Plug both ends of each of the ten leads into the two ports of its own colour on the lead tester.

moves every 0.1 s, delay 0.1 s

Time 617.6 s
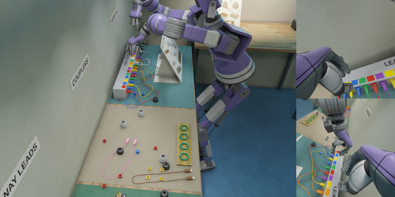C537 R478657643499600499471499404023t515528624i524566625m506566625r490540566e525656698 L476682601497600501598503519022t515472624i524434626m507435626r490460566e531617534

B520543532
B520542531
B520543531
B520543532
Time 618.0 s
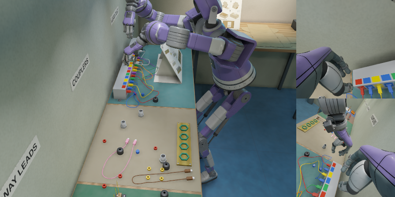C537 R471657612499600499480499402023t515528624i524566625m506566625r490540566e513656671 L472682570497600500596503528022t515472624i524434626m507435626r490460566e533617508

B520541531
B519540530
B519539529
B518538529
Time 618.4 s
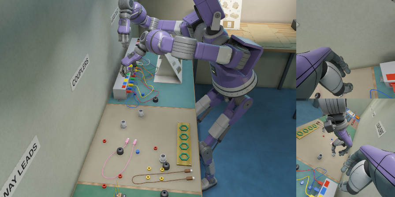C537 R466657581499600499489499401023t515528624i524566625m506566625r490540566e503656644 L471682540497600500593503536022t515472624i524434626m507435626r490460566e538617484

B518537528
B517536527
B516534525
B515532524
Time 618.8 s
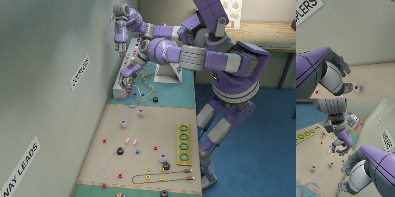C537 R465657553499600499497499400023t515528624i524566625m506566625r490540566e497656620 L473682513497600500590503543022t515472624i524434626m507435626r490460566e543617463

B514530522
B514528521
B512525519
B511523517
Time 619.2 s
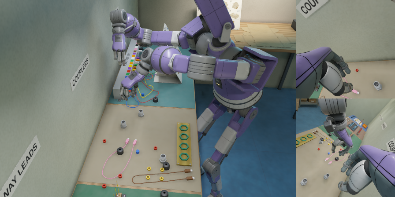C537 R466657531499600499503499400023t515528624i524566625m506566625r490540566e493656600 L476682491497600500587503549022t515472624i524434626m507435626r490460566e549617447

B510520515
B509517513
B507514511
B506512509
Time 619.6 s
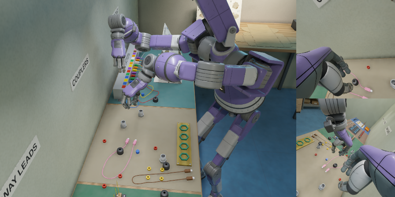C537 R466657517499600499507499400023t515528624i524566625m506566625r490540566e491656588 L479682477497600500585503552022t515472624i524434626m507435626r490460566e553617436

B504509506
B503506504
hold
hold
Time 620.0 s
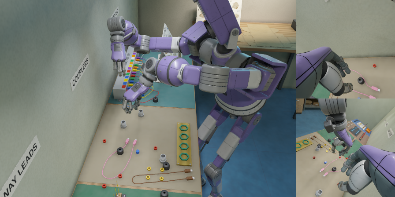C537 R467657511499600499509499400023t515528624i524566625m506566625r490540566e491656583 L480682471497600500584503554022t515472624i524434626m507435626r490460566e555617433

hold
hold
hold
hold
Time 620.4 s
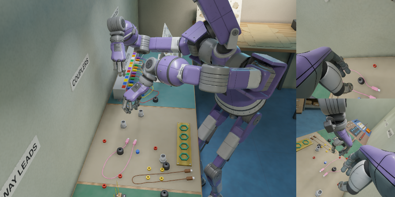C537 R467657511499600499509499400023t515528624i524566625m506566625r490540566e491656583 L480682472497600499584503554022t515472624i524434626m507435626r490460566e555617433

hold
L500507500500504500500
L500516500500510500500
L501531500500518500500
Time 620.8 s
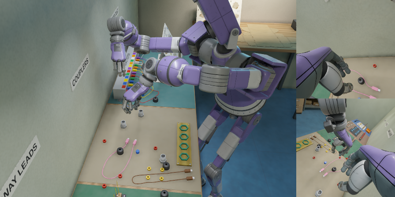C537 R467657511499600499509499400023t515528624i524566625m506566625r490540566e491656583 L480684472497600499586503551022t515472624i524434626m507435626r490460566e555618431

L500541500500525500500e505523482
L501549500500529500500e505528483
L501551500500530500500e505531484
L501553501500531500500e504533487
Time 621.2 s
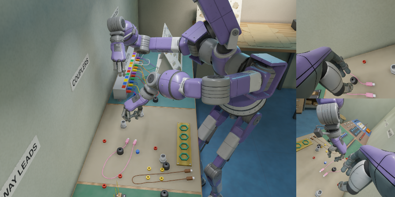C537 R467657511499600499509499400023t515528624i524566625m506566625r490540566e491656583 L480701472497600500598503518022t515472624i524434626m507435626r490460566e557629425

L500552501501530500500e502530492
L500545500501523501500e500525497
L500541500501516501500e499529499
L500528500500508500500e500526499
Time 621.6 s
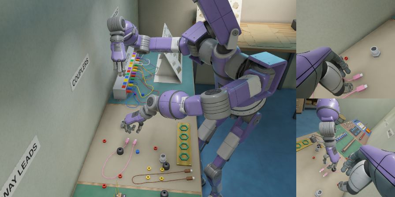C537 R467657511499600499509499400023t515528624i524566625m506566625r490540566e491656583 L481721472497600502598503481022t515472624i524434626m507435626r490460566e557641423

L500518500500503500500e502520498
L500507500
hold
hold
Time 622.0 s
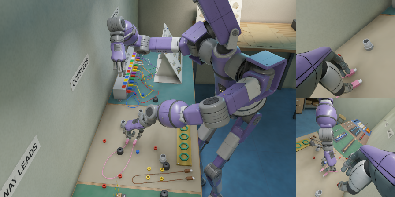C537 R467657511499600499509499400023t515528624i524566625m506566625r490540566e491656583 L481727472497600502597503476022t515472624i524434626m507435626r490460566e557646423

hold
hold
L500503500
L500507500499499499500
L500513500499499498500
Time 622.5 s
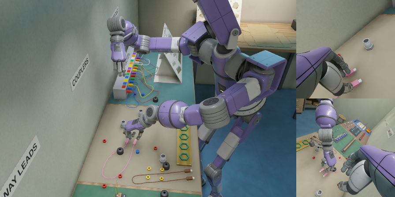C537 R467657511499600499509499400023t515528624i524566625m506566625r490540566e491656583 L481729472498600501597502477022t515472624i524434626m507435626r490460566e557647423

L500516501499499498500
L500517500
L500513500499500499500
L500509500
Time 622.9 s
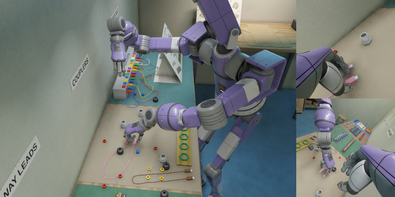C537 R467657511499600499509499400023t515528624i524566625m506566625r490540566e491656583 L481735472500600500597500477022t515472624i524434626m507435626r490460566e556651425

L500505501500500500500
L500503500e502507499
hold
hold
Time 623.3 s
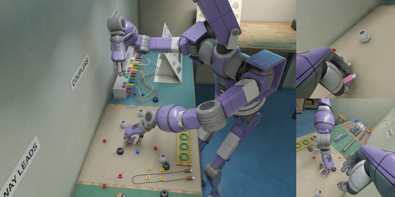C537 R467657511499600499509499400023t515528624i524566625m506566625r490540566e491656583 L481736473500600500597500477022t515472624i524434626m507435626r490460566e556653425

hold
Lt500498501i500504500m500503500
Lt500496501i500506500m500506500
Lt500495500i500506500
Lt500494500i500506500m500506500
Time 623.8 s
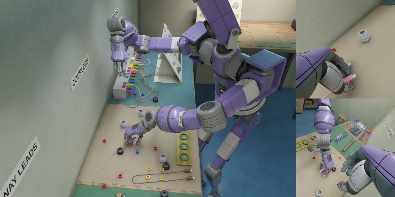C537 R467657511499600499509499400023t515528624i524566625m506566625r490540566e491656583 L481736473500600500597500477014t515469625i524440626m507439626r490460566e556653425

Lt500494500i500506500m500506500
Lt500499500i500507500m500506500
Lt500495498i499503498m499502498
Lt501489496i498504497m499504497r500500498
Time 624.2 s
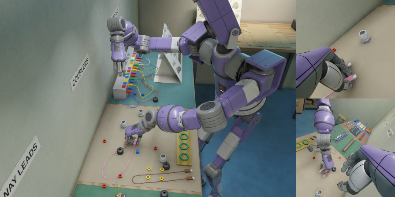C537 R467657511499600499509499400023t515528624i524566625m506566625r490540566e491656583 L481736473500600500597500477010t515469625i525444626m507443626r490460566e556653425

Lt502482494i498505497m499505496r500500497
hold
R500501499500499500500 Li499507498m500506497r500500497
R501508495500496500500 L500496500t502486495i499508497m500507497r500500497
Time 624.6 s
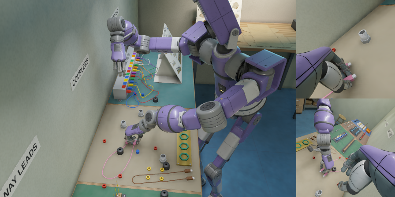C537 R467657511499600499509499400023t515528624i524566625m506566625r490540566e491656583 L481736473500600500597500477008t515465624i524442626m506442625r490460563e556653425

R501518490500490500500 L500491500
R502532482500482500500 L500483500i498508497r500500497
R502545475500475500500 L500476499500498500500
R503551471500472500500 L503470494500492500500r500499497
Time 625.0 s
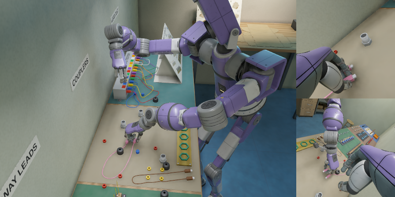C537 R468669504499600499531499405023t515528624i524566625m506566625r490540566e490662577 L481730473500600500598500478008t515466624i524443625m507442625r490460559e557649424

R503553470500471500500 L507466489500484501500e510481488
R504552470500471500500 L511468484501477501500e512484487
R504552470500471501500 L513473482501472501500r500499498e511488489
R504553470500470501500 L514476480500470501500e509491491
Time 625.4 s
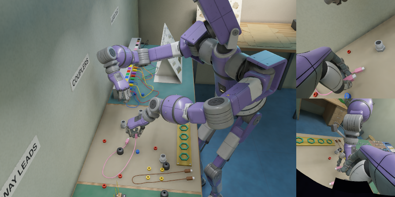C537 R469691492500600499567499426023t515528624i524566625m506566625r490540566e490670563 L485717467498600501600502508008t515466624i524443625m507442625r490459557e561643419

R503552471500470501500 L513478481500472501500e505491495
R503552471500471500500 L509483486500479501500
R503551471500472501500 L506489491500486500500
R503549476500476501500 L503495495500493500500
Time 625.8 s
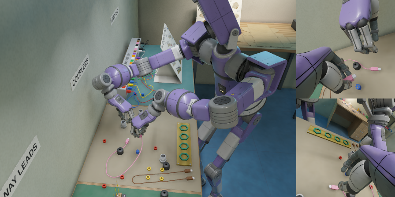C537 R471712480501600499592498460023t515528624i524566625m506566625r490540566e491673542 L489710460497600500592503539008t515466624i524443625m507442625r490458556e563640417

R501543482500482501500
R500532491500490501500
R500518497 L500500501499500499500
R500509501
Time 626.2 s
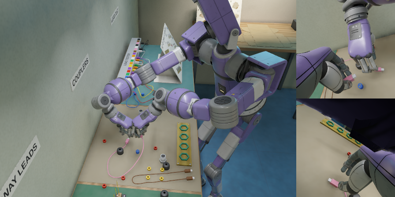C537 R471726475501600499597499476023t515528624i524566625m506566625r490540566e495673530 L489710460497600500591503541008t515466624i524443625m507442625r490458556e563640417

hold
hold
hold
hold
hold
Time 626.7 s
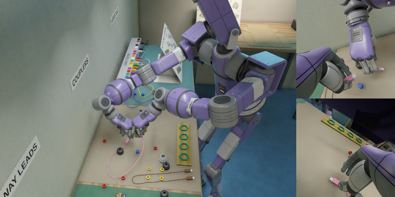C537 R471727475500600499597499476023t515528624i524566625m506566625r490540566e495673530 L489709460497600500591503541008t515466624i524443625m507442625r490458556e563640417

R499499500 L500500501
hold
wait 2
R500504500
R501508500
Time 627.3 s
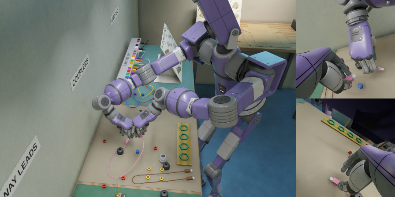C537 R471727475500600499597499476023t515528624i524566625m506566625r490540566e495673530 L489709460497600500591503541008t515466624i524443625m507442625r490458556e563640417

R501514499500501500500
R501518499501501500500
R501518499
R501514499
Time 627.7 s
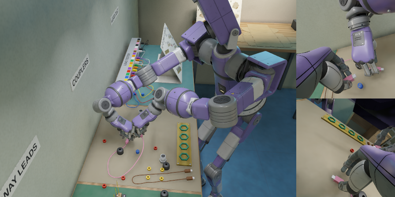C537 R471733475501600500597499475023t515528624i524566625m506566625r490540566e496674528 L489709460497600500591503541008t515466624i524443625m507442625r490458556e563640417

R500510500
R499506500
R499503500
hold
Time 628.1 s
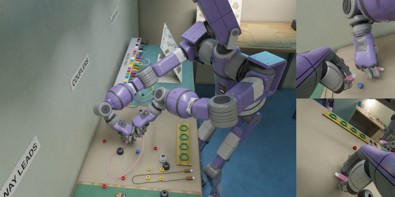C537 R471736475501600500597499475023t515528624i524566625m506566625r490540566e497674526 L489709460497600500591503541008t515466624i524443625m507442625r490458556e563640417

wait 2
Rt500504500i500496500m500495500 Lt501486496i499507498r500499500
hold
Rt500504500i500496500m500495500
Rt500503500i500496500m500495500
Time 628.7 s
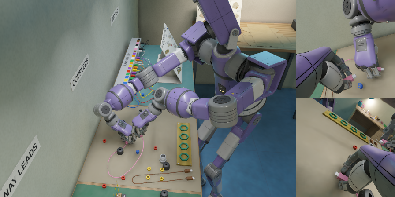C537 R471737475500600500597500475016t515531624i524563625m506561625r490540566e497674526 L489709460497600500591503541008t515466624i524443626m507442625r490457556e563640417

Rt500503500i500496500m500495500
Rt500503500i500496500m500495500
Rt500499500i500496500m500500499
Rt500501500i500499500m500498499
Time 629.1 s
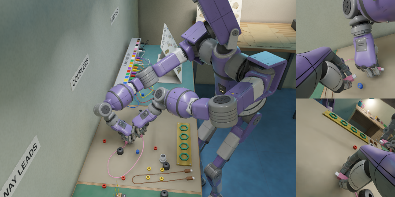C537 R471736475500600500597500475011t515533624i524559625m506558626r490540566e497674526 L489709460497600500591503541008t515466624i524443626m507442625r490457556e563640417

Rt500507498i499498499m500496498r500500499
Rt501513496i499497498m499494498r500500497
Rt501515495i499495498m499493497
Ri499494498r500500497
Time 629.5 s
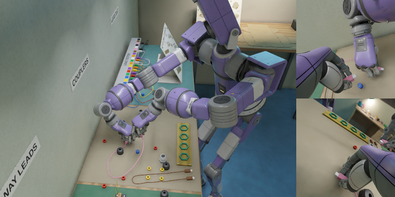C537 R471737475500600500597500475009t516534624i523558625m506557625r490540564e497674526 L489709460497600500591503541008t515466624i524443626m507442625r490457556e563640417

R500496500m500493497r500500497 L499496498500499500500
R499490500499499499500 L499488493500496500500
R498482500r500500497 L497475486500491500500
R498475499499500500500 L496461479500486500500e505478498
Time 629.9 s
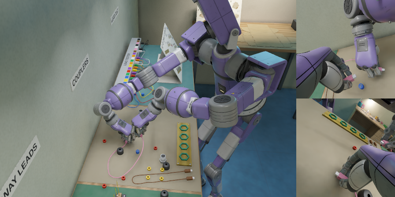C537 R471734475501600499597499476008t516534624i523558625m506557625r490540561e496673527 L489706458497600499590503544008t515466624i524443626m507442625r490457556e563638417

R498466497500505500500r500501497 L495451474500484500500e506472499
R497459494500512500500 L495448472500483500500e506472500
R495456491500521500500e490491519 L496448471500482500500e505473502
R492457487500529500500r500501498e491493520 L497448471500481500500e504474504
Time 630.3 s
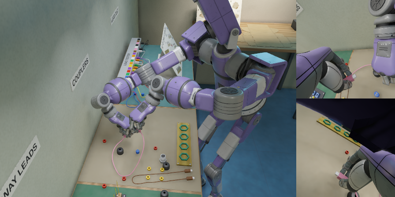C537 R470719473500600499594499465008t516534624i523558625m506557625r490541558e493671533 L486687448497600499577503563008t515466624i524443626m507442625r490457556e566627416

R490457485500533500500 L505452470500479500500e508474503
R491459484500534499500 L521464469500477499500
R491458483499535500500r500501499 L537476471500476500500
R492459484499536500500 L549494475499477500500
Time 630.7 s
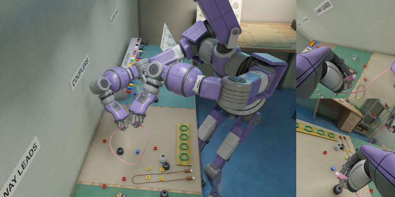C537 R466702467500600499568499427008t516534624i523558625m506557625r490542556e491667539 L491669435497600499554502584008t515466624i524443626m507442625r490457556e572618415

R494458489500535500500 L555505480499479500500
R498459498500535500500 L555510482500481499500e531501482
R507462512500533500500 L548510485500484499500e528497487
R519468529500530499500 L535508490500489499500e521493493
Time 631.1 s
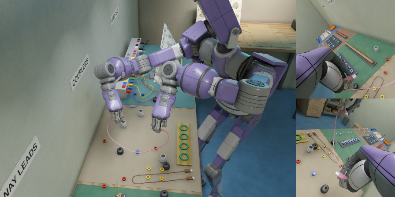C537 R464685464499600499524500403008t516534624i523558625m506557625r490543555e488666547 L513670426497600498528503596008t515466624i524443626m507442625r490457556e584618407

R526473541499526499500 L521505495500494499500e513491498
R530477548499522499500 L510502498500497499500
R528483543500517499500
R521488532501512499500
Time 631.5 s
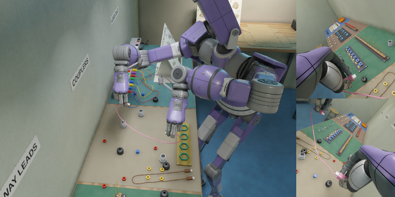C537 R475674480498600498490498401008t516534624i523558625m506557625r490543555e489667567 L521672424498600498520503598008t515466624i524443626m507442625r490457556e588616407

R513494519501507499500
R505498508
hold
hold
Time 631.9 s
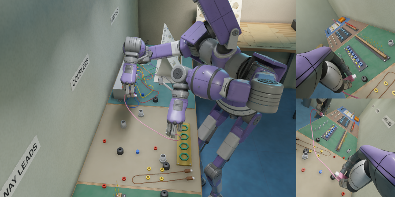C537 R479671487498600499481499402008t516534624i523558625m506557625r490543555e490666572 L521672424498600498520503598008t515466624i524443626m507442625r490457556e587616407

hold
hold
hold
B499498498
B497492493
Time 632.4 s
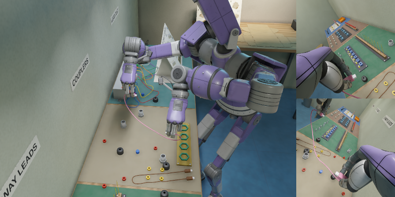C537 R479671487499600499481499402008t516534624i523558625m506557625r490543555e490666572 L520672425498600498520503598008t515466624i524443626m507442625r490457556e587616407

R500500501 B494485486
B490477480
Rt500512496 B487472475
B486467471
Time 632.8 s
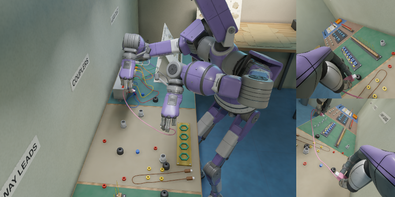C537 R476671503499600499476499403008t515534624i523558625m506557625r490543555e491666586 L514672438498600498525502597008t515466624i524443626m507442625r490457556e580616417

B485466470
B485466470
B486468471
B488472474
